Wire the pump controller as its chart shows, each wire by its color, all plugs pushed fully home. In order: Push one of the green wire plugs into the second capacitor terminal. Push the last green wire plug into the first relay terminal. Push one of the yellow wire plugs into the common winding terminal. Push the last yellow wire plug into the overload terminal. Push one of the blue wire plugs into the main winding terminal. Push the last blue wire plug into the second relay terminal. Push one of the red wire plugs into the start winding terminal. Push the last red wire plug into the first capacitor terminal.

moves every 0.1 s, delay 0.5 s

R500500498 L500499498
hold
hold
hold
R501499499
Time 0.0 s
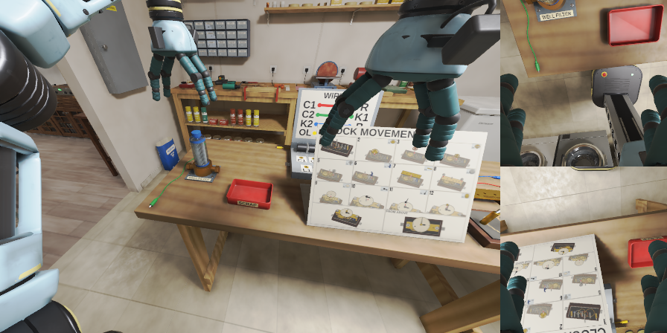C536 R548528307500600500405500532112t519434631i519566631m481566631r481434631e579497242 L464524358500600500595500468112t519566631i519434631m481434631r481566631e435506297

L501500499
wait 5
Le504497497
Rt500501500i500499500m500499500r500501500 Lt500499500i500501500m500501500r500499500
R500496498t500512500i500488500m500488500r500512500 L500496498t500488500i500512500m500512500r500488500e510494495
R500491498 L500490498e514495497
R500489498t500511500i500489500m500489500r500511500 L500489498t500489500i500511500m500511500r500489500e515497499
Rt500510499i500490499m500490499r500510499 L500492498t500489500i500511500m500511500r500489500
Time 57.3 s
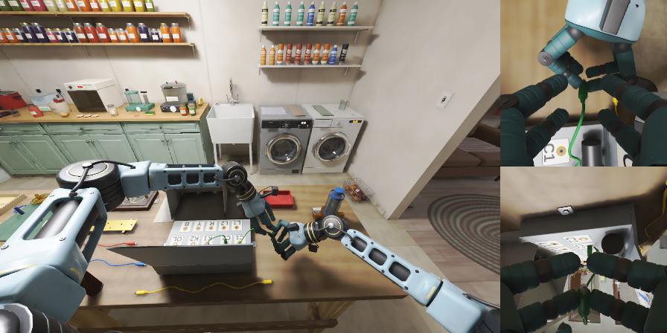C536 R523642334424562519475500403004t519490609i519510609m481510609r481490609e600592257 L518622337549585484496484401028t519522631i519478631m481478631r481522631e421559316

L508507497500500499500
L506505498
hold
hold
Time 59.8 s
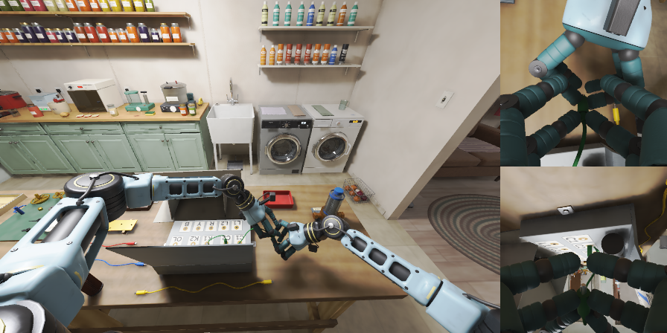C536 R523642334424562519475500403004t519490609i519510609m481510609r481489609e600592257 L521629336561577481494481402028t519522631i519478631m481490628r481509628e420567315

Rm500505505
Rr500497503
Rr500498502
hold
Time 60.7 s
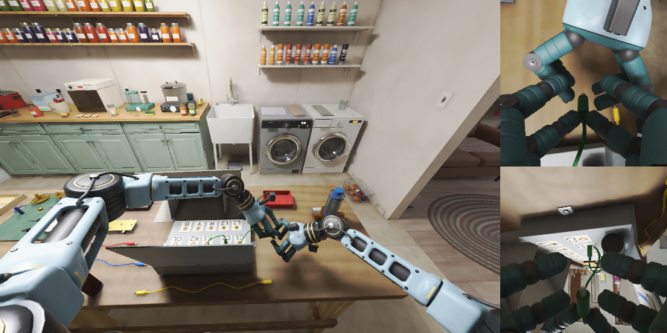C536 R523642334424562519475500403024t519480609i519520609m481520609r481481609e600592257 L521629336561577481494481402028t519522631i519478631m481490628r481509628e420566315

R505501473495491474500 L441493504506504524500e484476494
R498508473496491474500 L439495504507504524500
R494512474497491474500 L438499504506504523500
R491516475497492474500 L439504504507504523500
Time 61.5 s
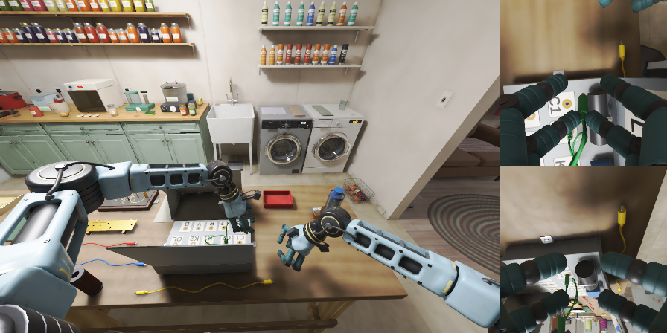C536 R528641323450586507486500401024t519480609i519520609m481520609r481480609e605582260 L497625339532594487493488401028t519522631i519478631m481490628r481509628e413558313

R494527487500494481500 L467537501506504518500e507506505
R497523492501495487500 L480536500504503513500e510505508
R499518495 L490529499e511505507
R500512496500499497500 L496519499e505506503
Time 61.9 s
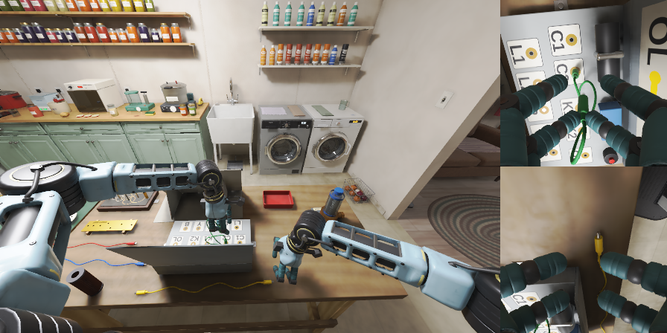C536 R526648315478597501496500400024t519480609i519520609m481520609r481480609e598578268 L476629341507600494491495401028t519522631i519478631m481490628r481509628e407555309

L499509498501500501500e503504502
L500503498
R500500499
hold
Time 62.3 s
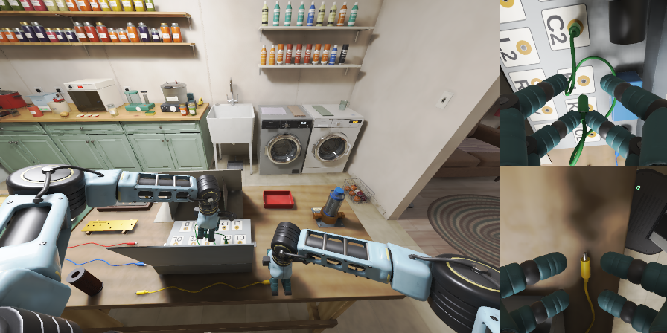C536 R524657311499600500503500400024t519480609i519520609m481520609r481480609e589579273 L465641342488599501487499401028t519522631i519478631m481490628r481509628e408557309

hold
hold
hold
R501499499
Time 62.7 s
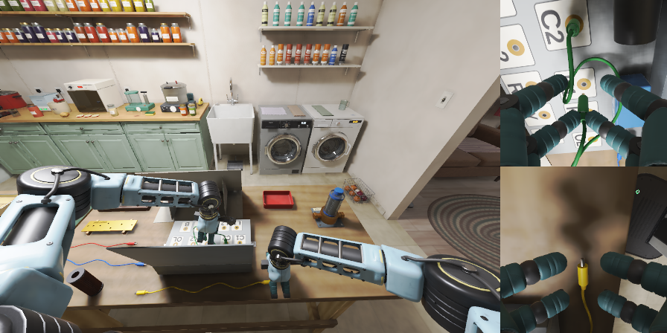C536 R524660311500600500503500400024t519480609i519520609m481520609r481480609e586581274 L464645342486599502487500401028t519522631i519478631m481490628r481509628e409559310

R502499499 L501499499
hold
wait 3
L500501498500500497500
L500503497500500493500
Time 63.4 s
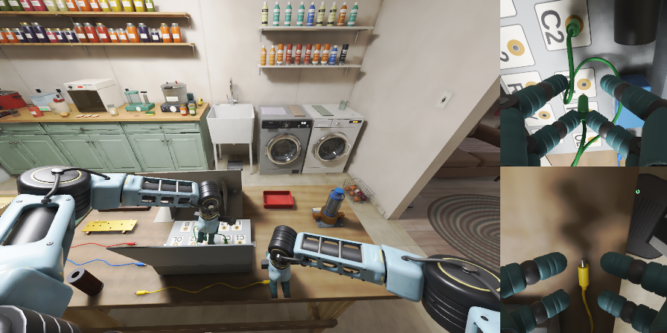C536 R524660311500600500503500400024t519480609i519520609m481520609r481480609e587581274 L464645342486599502487500401028t519522631i519478631m481490628r481509628e409559310

L499505497500500491500
L499506497500500490500
L499507498
L500507499
L501506499
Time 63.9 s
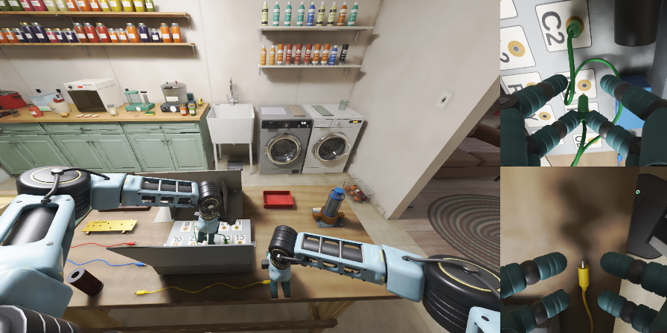C536 R524660311500600500503500400024t519480609i519520609m481520609r481480609e587581274 L464646342488599502487500401028t519522631i519478631m481490628r481509628e409559310

L501505499
hold
hold
R500500498
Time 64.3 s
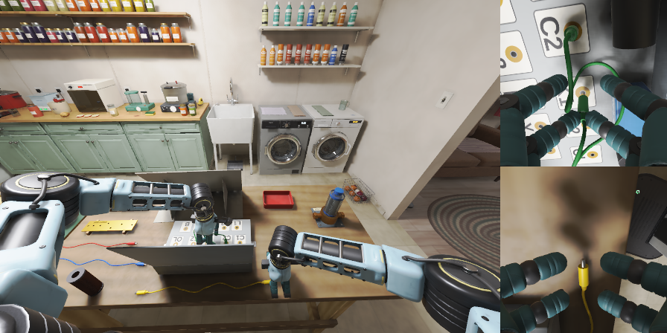C536 R524660311500600500503500400024t519480609i519520609m481520609r481480609e587581274 L464648341498600501487501401028t519522631i519478631m481490628r481509628e405560307

hold
hold
L501502499
L501505498
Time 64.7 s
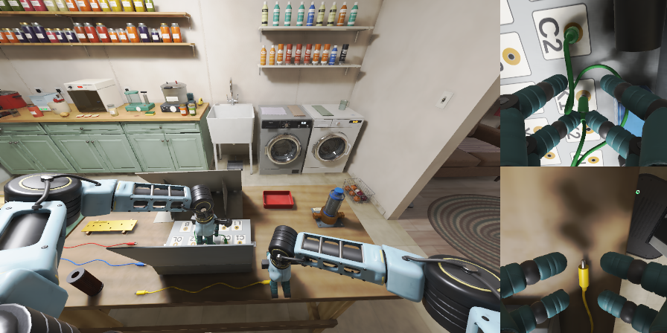C536 R524660311500600500503500400024t519480609i519520609m481520609r481480609e587581274 L464650341498600501487501401028t519522631i519478631m481490628r481509628e405561307

L500507498
L500508498
L500510499
L500511499
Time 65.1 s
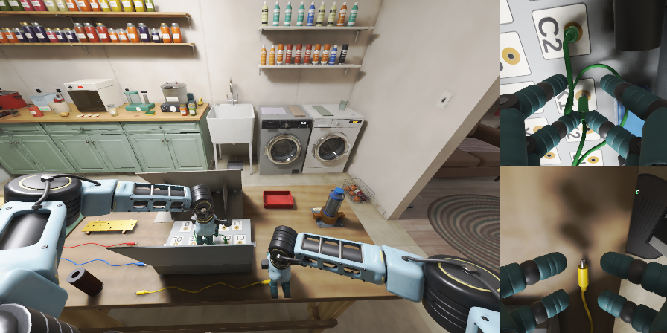C536 R524660311500600500503500400024t519480609i519520609m481520609r481480609e587581274 L464650341498600501487501401028t519522631i519478631m481490628r481509628e405561307

L499512499
L500510499
L499510498500500499500
hold
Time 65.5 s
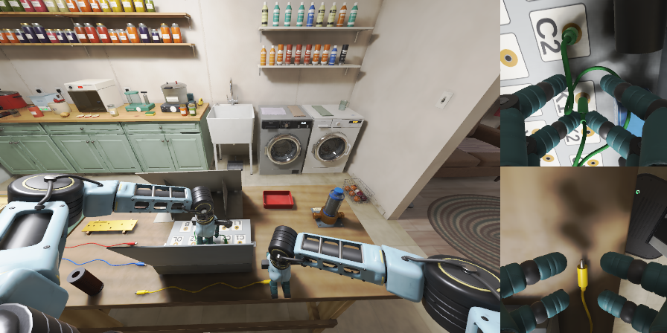C536 R524660311500600500503500400024t519480609i519520609m481520609r481480609e587581274 L464651342498600502487501401028t519522631i519478631m481491627r481509627e405561308

L499506499
L499503499
L499500499
R500499500 L499499499
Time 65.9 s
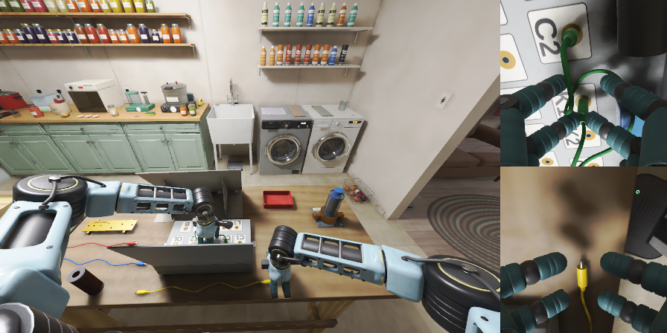C536 R524660311500600500503500400024t519480609i519520609m481520609r481480609e586581275 L464653342497600502488502401028t519522631i519478631m481490626r481508626e406562309

L500499498
L500499498
hold
Lr500493497
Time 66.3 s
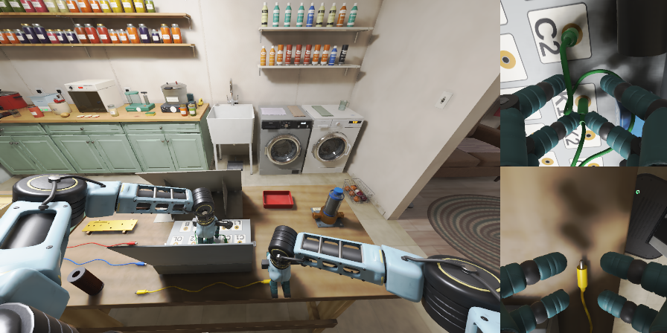C536 R524660311500600500503500400024t519480609i519520609m481520609r481480609e586581275 L464652342498600502488502401028t519522631i519478631m481490626r481508626e406562309

Lm500508497
hold
R501504499 Lm500486504r500516504
R501512499500499500500 Lm500483505r500519505
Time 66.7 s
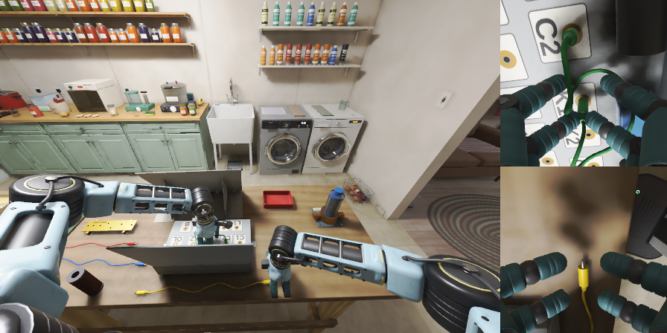C536 R524660311500600500503500400024t519480609i519520609m481520609r481480609e587581274 L464652341498600502487501401028t519522631i519478631m481490627r481509627e406562308

R501519499 Lm500481505r500521505
R501523499 Lm500489502r500508502
R501522499 Lm500499500r500499500
R501517499 Lm500504499
R500511498 Lm500505499
R500506498
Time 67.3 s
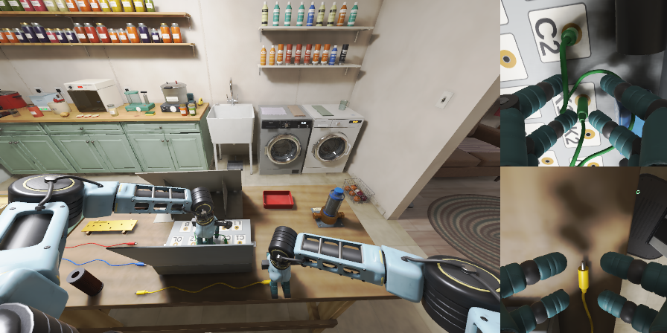C536 R524661311500600500503500400024t519480609i519520609m481520609r481480609e586581274 L464652341498600502487501401028t519522631i519478631m481483630r481517630e405562307

R500503499
hold
R501500499
hold
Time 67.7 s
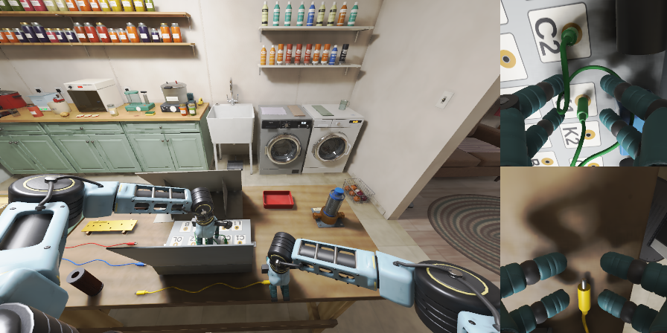C536 R524669311500600500504500400024t519480609i519520609m481520609r481480609e584585273 L464652341499600501487501401028t519522631i519478631m481474632r481523631e405562307

hold
Rt500505500i500495500m500495500r500505500
hold
R500501499t500505500
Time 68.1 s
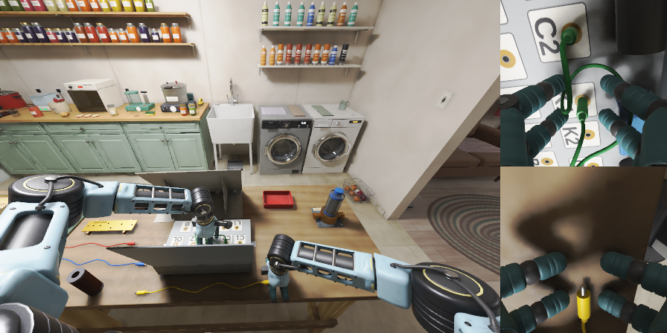C536 R524670311500600500504500400024t519480609i519520609m481520609r481480609e584586273 L464652341499600502488501401028t519522631i519478631m481477631r481523631e406562307

Rt500505500i500495500m500495500r500505500
Rt500505500i500495500m500495500r500505500
hold
R501500498t500501499i500498499m500498499r500502499
Rt500501498i500496497m500496497r500504497
Rt500503497i500494495m500493495r500507495
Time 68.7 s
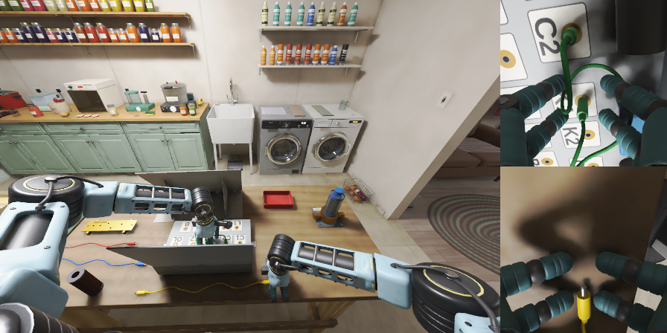C536 R524671311500600500504500400015t519485609i519516609m481516609r481484609e584586273 L464652341499600502488501401028t519522631i519478631m481477631r481523631e406562307

R501500499i500495496
Rt500503499i500496498m500493496r500507496
Rm500493496r500507496
hold
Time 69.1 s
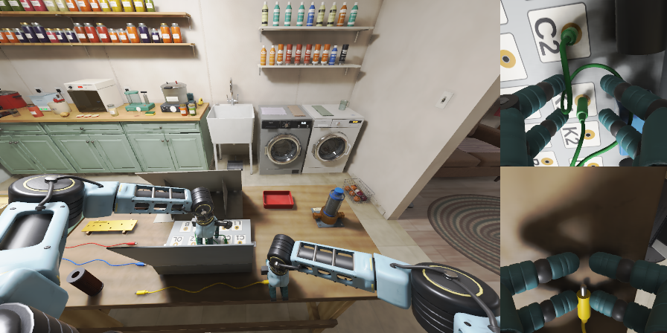C536 R524671311500600500504500400006t519489609i519512609m481512609r481488609e584586273 L464652341499600502488501401028t519522631i519478631m481477631r481523631e406562307

hold
hold
R505490500500498500500t500497503i500504504m500499501r500501501
R511479502501496500500m500499502
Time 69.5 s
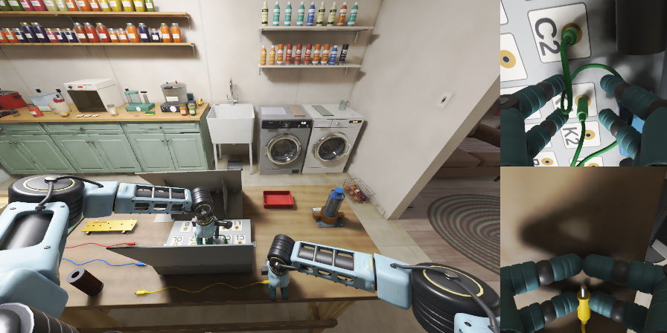C536 R524671311500600500504500400000t519492606i519507605m481511608r481489608e584586273 L464652341499600502488501401028t519522631i519478631m481477631r481523631e406562307

R523466507501493500500r500501501
R535459511502491500500r500502500
R544456514502489499500r500503500
R549456515502489499500m500497499r500503499
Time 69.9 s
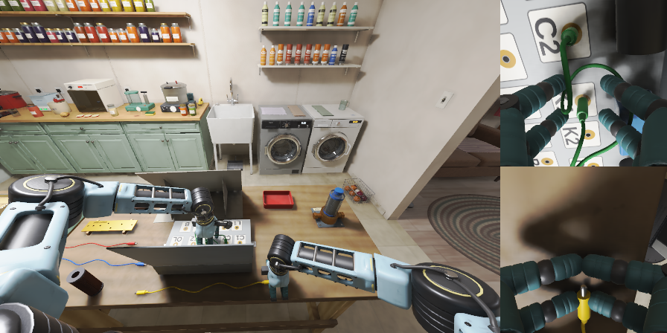C536 R524671311500600500504500400000t519492606i519506605m481511608r481489608e584586273 L464652341499600502488501401028t519522631i519478631m481477631r481523631e406562307

R550458515501489499500m500497498r500504498
R551459515501490500500
R551460515501490500500m500497497
R552460515501490499500m500496497r500504497
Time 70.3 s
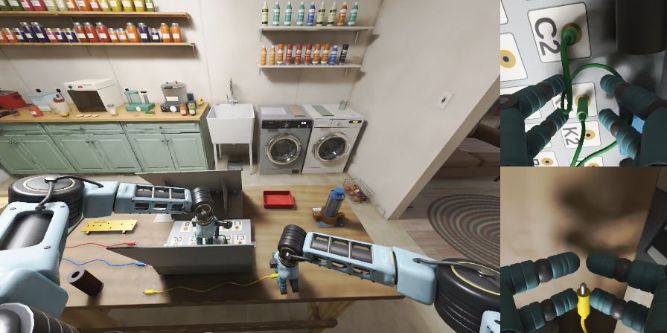C536 R533660314500600502512502401004t519490609i519510609m481512611r481488610e591580272 L464652341499600502488501401028t519522631i519478631m481477631r481523631e406562307

R553461515501490499500
R553462515502490499500m500496497
R553462516502491500500r500504497
R553462516502491500500
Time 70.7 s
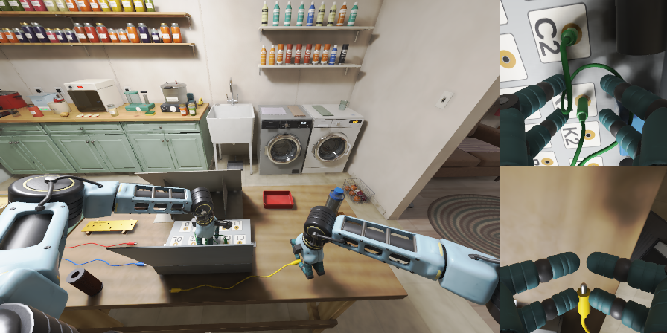C536 R549645319500600504525503403004t519490609i519510609m481512611r481488611e602571267 L464652341499600502488501401028t519522631i519478631m481477631r481523631e405562307

R553462515501490500500m500496497r500505496
R553462515501490499500
R553462515502490499500m500495497
R552462515502490500500r500505496
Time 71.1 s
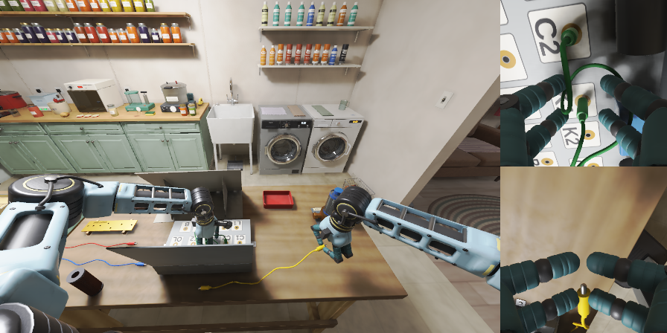C536 R567632325500600506536505407004t519490609i519510609m481511610r481489610e610564261 L464652341499600502488501401028t519522631i519478631m481477631r481523631e405562307

R553462515502489500500
R552463515502488500500m500495496
R547466515503488500500
R539471512502489500500m500494496r500505496
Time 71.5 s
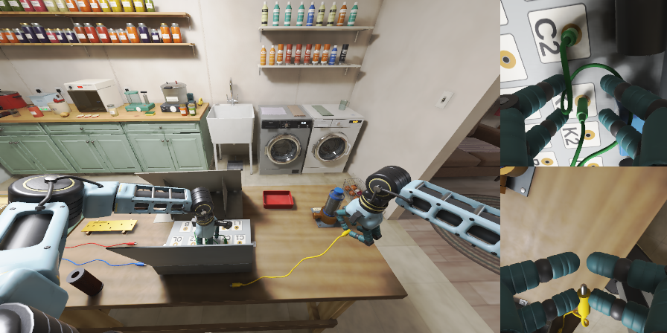C536 R585619330499600507547506412004t519490609i519510609m481511610r481489610e614559256 L464652341499600502488501401028t519522631i519478631m481477631r481523631e405562307

R529477509502491499500
R519484506501494499500
R510491503501496499500r500506496
hold
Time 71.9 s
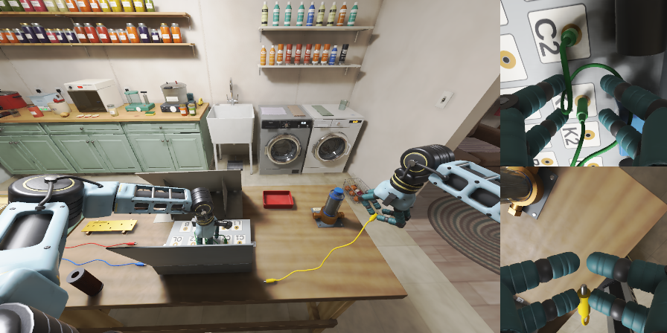C536 R603606336498600509558509419004t519490609i519510609m481511609r481489609e615555254 L464652341498600502488501401028t519522631i519478631m481477631r481523631e405562307

hold
hold
Rm500494496
hold
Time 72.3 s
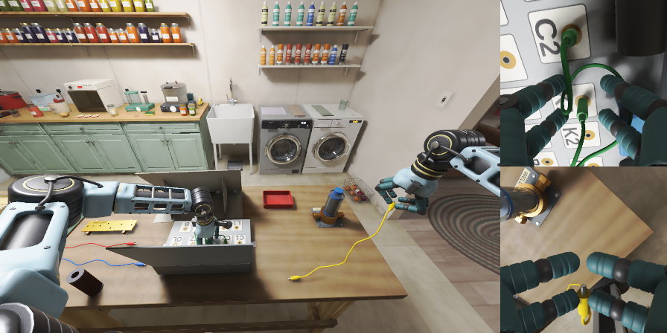C536 R613599339496599510566510425004t519490609i519510609m481511609r481489609e613552256 L464652341498600502488501401028t519522631i519478631m481477631r481523631e405562307

hold
Rm500493496
Rr500507495
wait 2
R498488498500501500500 L500489499
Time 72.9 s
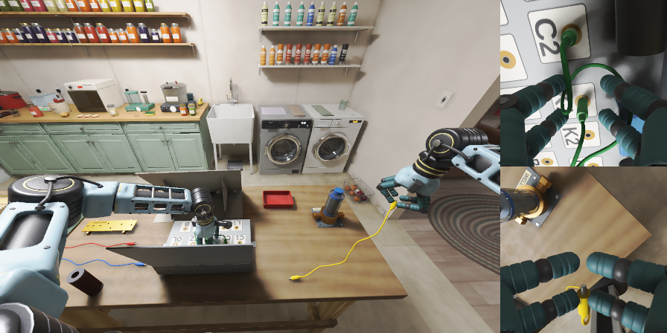C536 R614599339497599511567510426004t519490609i519510609m481511609r481489609e613552257 L464652341498600502488501401028t519522631i519478631m481477631r481523631e405562307

R495477498499503501500 L502476499500500499500
R485467497496509504500 L507458500498501496500
R473466496493516508500 L513446501496503492500
R457478496491522512500r500508495 L520444503494504489500
R446495497490525514500m500493496e488499512 L525448505494504488500
R440512497491525514500e492505511 L529457506493504488500
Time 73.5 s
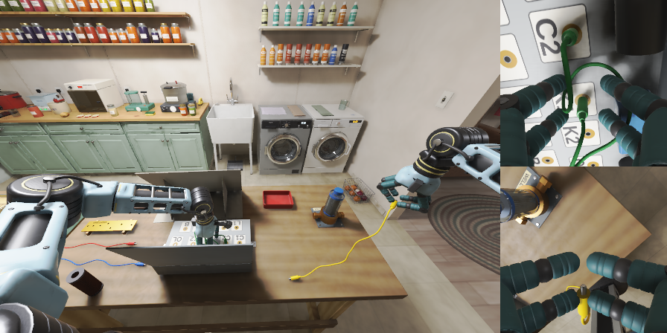C536 R614597339497599510566510426004t519490609i519510609m481511609r481489609e613552257 L464650341499600502488501401028t519522631i519478631m481477631r481523631e405561307

R438522498492524514500 L530465506494504488500
R438529497493522514500 L529472505494504489500
R438532497495521514500 L528477504494504489500
R439535497496520514500m500492496 L528481504495504490500
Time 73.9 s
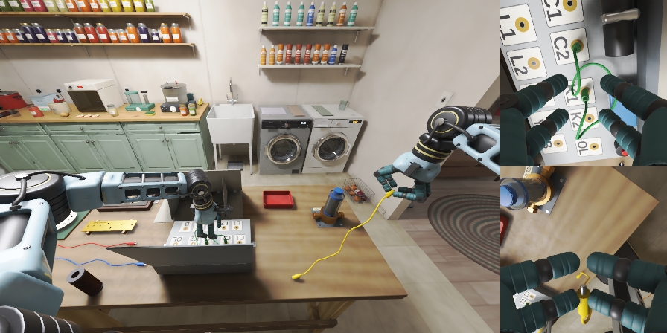C536 R604588339489599505550510414004t519490609i519510609m481511609r481489609e610548260 L469634342508600497485498401028t519522631i519478631m481478631r481523631e402558305

R440536497497520514500r500508495 L527484504495503490500e516496511
R440537498498519514500 L527486504495503491500e518497512
R440538498499519513500 L527488504495503491500
R441539498500519513500m500492495 L527489503495503491500
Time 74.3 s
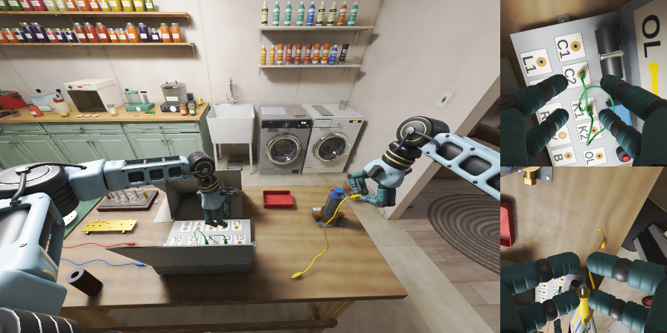C536 R582595338474597501523507403004t519490609i519510609m481511609r481489609e608550262 L479621344520597489479494402028t519522631i519478631m481478631r481523631e405555307

R441539498500519514500 L527491503495503491500
R441539498501520514500r500509494 L527492502494503491500
R441538499502520514500 L528494502494503491500
R442538499503521514500m500492494 L529496501494503490500
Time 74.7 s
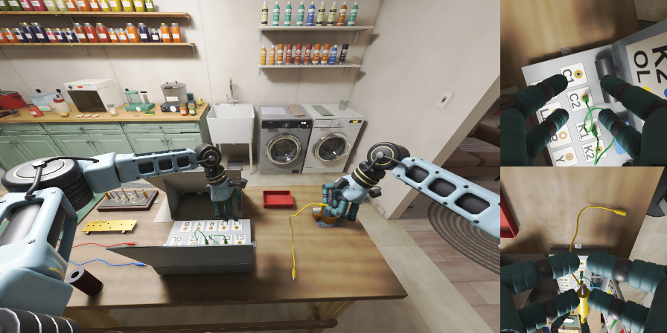C536 R562607339460592505499505400004t519490609i519510609m481511610r481489610e608558263 L489616345530594482475490404028t519522631i519478631m481478631r481523631e410554310

R444536499504522515500 L530498500494503490500
R453529499505520514500 L527500498494503491500
R463521498505517511500 L523503496495502492500
R476512498504511508500 L517505495
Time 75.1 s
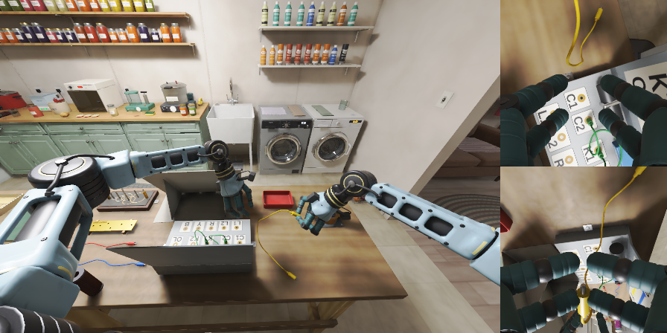C536 R542620339450585515476503403004t519490609i519510609m481510610r481489610e607566263 L498613346539589474470486406028t519522631i519478631m481478631r481523631e415555314

R485506498503507505500r500509493 L513506494498501497500
L508504495
Rm500493494 L504502497500500499500
hold
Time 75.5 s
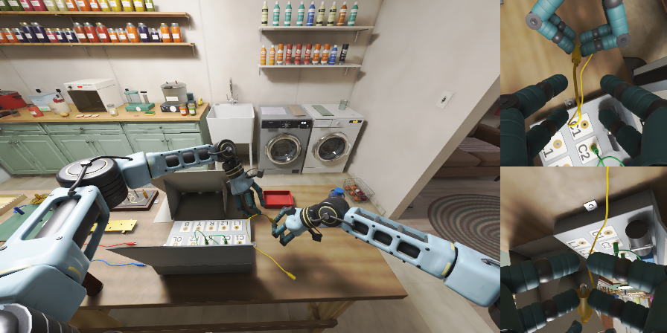C536 R524631340443576531453501412004t519490609i519510609m481510610r481489610e604574264 L508613347547582466464482408028t519522631i519478631m481478631r481523631e422558317

R500500498m500493493
hold
Rm500492494
hold
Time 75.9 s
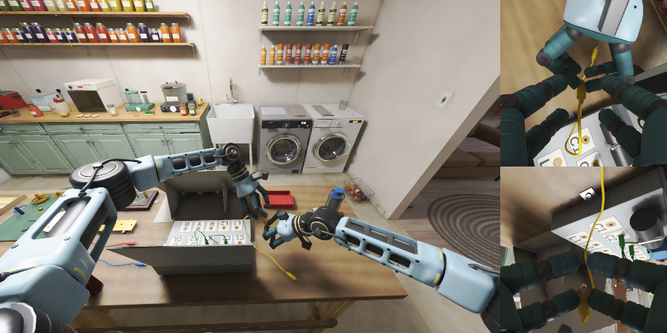C536 R519634340442571539445501416004t519490609i519510609m481510610r481489609e602577265 L513614345549579463463481409028t519522631i519478631m481478631r481523631e426561318

L500500498
L501503498498500498500
Rr500509494 L501507497497500495500
L502510497495500493500
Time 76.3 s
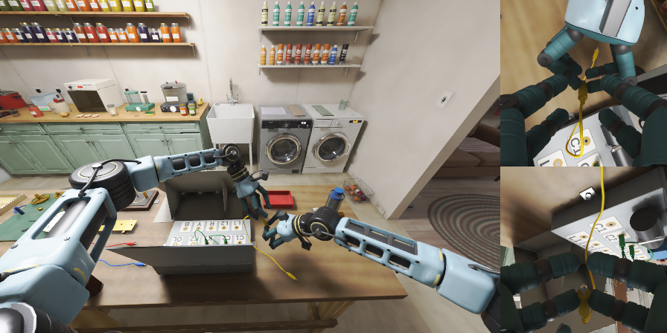C536 R519634340441571539445501416004t519490609i519510609m481511608r481490609e602577265 L513614345550579464463482409028t519522631i519478631m481478631r481523631e425561318

L502511497496500493500
L505511496497500495500
Rm500491495 L508510494
L508507494
L507505494
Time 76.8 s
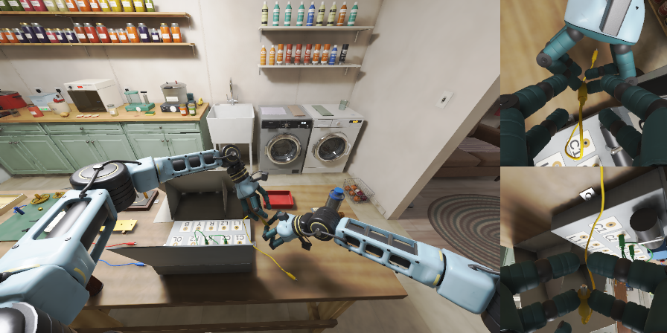C536 R519634340441571539445501416004t519490609i519510609m481511608r481490609e602577265 L513616345551577462463481409028t519522631i519478631m481478631r481523631e425562318

Rm500491495
hold
hold
hold
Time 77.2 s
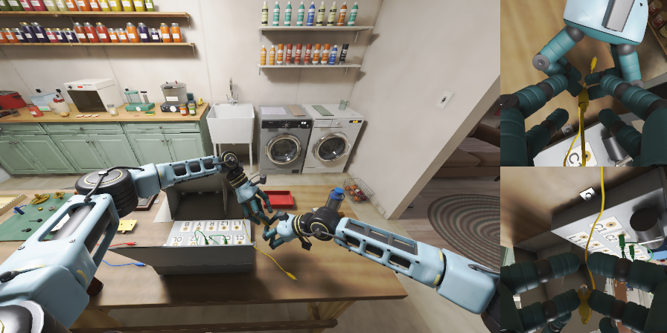C536 R519634340442571539445501416004t519490609i519510609m481511609r481490609e602577265 L515619344556572459461479410028t519522631i519478631m481478631r481523631e426566317

hold
Lm500504501r500495500
Lm500509498r500491498
hold
